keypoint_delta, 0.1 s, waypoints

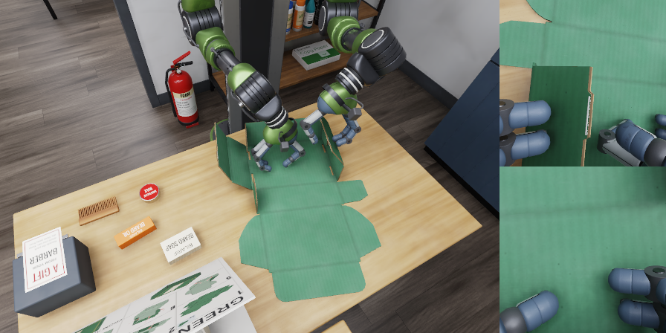R 84 674 462, -2 93 -36, -99 -7 -13, 36, tips 0 -25 125, 12 25 130, -12 31 127. L 196 562 461, -9 93 -36, -98 -14 -13, 44, tips 0 31 130, 12 -30 130, -12 -30 130. Base. Camera 1517, 1 82 57, 100 -1 0

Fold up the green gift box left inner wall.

R498517501493500501502500503t500500502i500500500m500497503 L501503497498499500498500500t500500500i500500500m500500500 B500500501
